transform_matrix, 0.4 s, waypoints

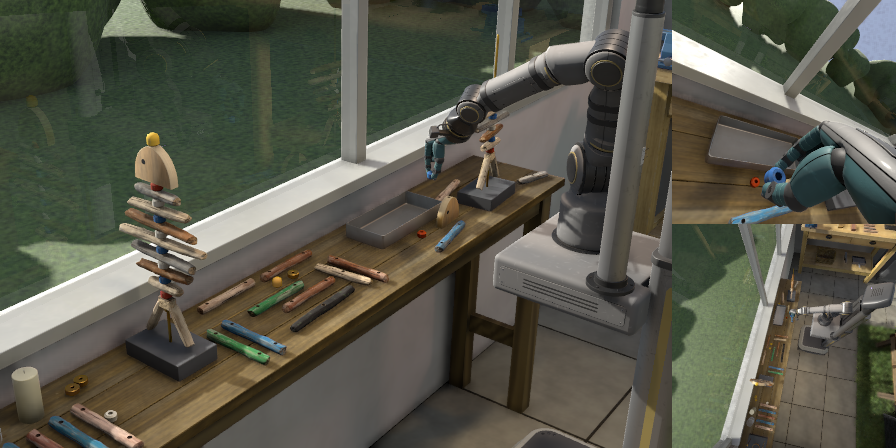R 410 69 200, 7 12 -99, 86 -52 0, 8, tips 13 24 105, 13 53 106, 6 38 53. Base. Camera -639 1666 957, 58 -70 -42, -77 -64 0
matrix: 0.512 0.856 0.074 0.410 0.848 -0.517 0.120 0.069 0.141 0.001 -0.990 0.200; gripper: 0.008; thumb: 0.013 0.024 0.105; index: 0.013 0.053 0.106; middle: 0.006 0.038 0.053
base: 0.000 0.000 0.000

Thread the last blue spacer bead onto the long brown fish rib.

matrix: 0.585 0.806 0.085 0.431 0.798 -0.592 0.113 -0.009 0.142 0.002 -0.990 0.266; gripper: 0.000; thumb: 0.015 0.038 0.101; index: 0.015 0.040 0.101
